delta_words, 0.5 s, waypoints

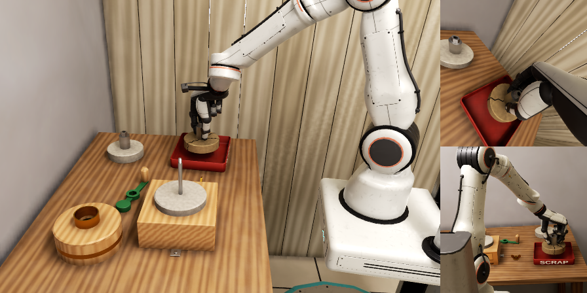R -41 548 1138, 0 100 2, -34 -2 94, 24, tips 20 41 176, 34 87 178, 7 85 178, -15 61 79, -31 60 72. Base. Camera 641, 2 47 88, 100 -4 0

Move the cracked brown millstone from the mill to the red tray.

R down 37 near 1 tipaway 0 close 14t501510498i499495498m501494498r500500500l501499500 B500500500
